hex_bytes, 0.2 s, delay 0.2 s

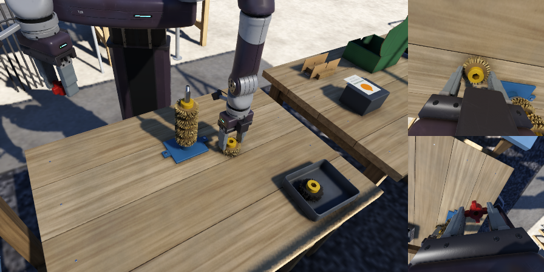R -293 363 497, 0 100 0, -90 0 44, 49. L 132 616 592, 1 100 -1, -86 0 -51, 60. Base. Camera 1414, 5 71 70, 100 -7 0

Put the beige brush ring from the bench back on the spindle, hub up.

800800800800800800935800800800800800800BFE800800800
